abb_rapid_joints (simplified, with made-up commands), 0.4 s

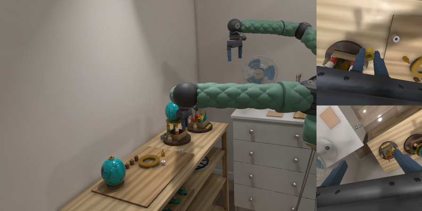R joints 118 40 -95 102 -66 98 -118, 727 -143 1328, 0 0 -100, 0 100 0, 110. L joints 102 50 -114 101 95 -74 57, 797 304 963, 0 0 -100, -16 99 0, 21. Torso joints 701. Base. Camera -373 1497 1644, 73 -62 -30, -67 -74 -9
T_ROB_R: MoveAbsJ [118.5,40.3,-95.2,102.1,-66.4,98.3,-117.5], v10, fine, tool0;
T_ROB_R: g_MoveTo 110.0;
T_ROB_L: MoveAbsJ [102.1,50.2,-114.3,100.7,94.7,-73.7,57.4], v10, fine, tool0;
T_ROB_L: g_MoveTo 21.0;
Set_torso [701.2];
Set_base [0.0,0.0,0.0];

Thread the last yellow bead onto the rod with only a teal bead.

T_ROB_L: MoveAbsJ [102.9,42.7,-112.3,101.3,96.7,-74.8,65.1], v300, fine, tool0;
T_ROB_L: g_MoveTo 15.1;
